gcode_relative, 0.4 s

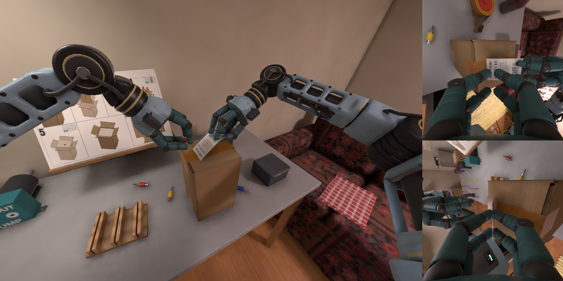R 480 -91 307, -23 78 -58, 16 -56 -82, 0, tips 18 -5 130, 19 5 130, -19 5 129, -19 -5 130. L 453 2 319, 17 -59 -79, 23 -76 61, 3, tips 19 10 131, 19 -10 131, -19 -10 131, -19 9 131. Base. Head -10 35. Camera 140 -15 530, 80 -14 -58, -17 -98 0

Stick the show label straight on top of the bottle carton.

T1 G91 G1 X2.5 Y-6.6 Z-21.6
T2 G91 G1 X10.7 Y-33.8 Z-25.3 A-0.4 B-0.3 C-0.7 S3.8
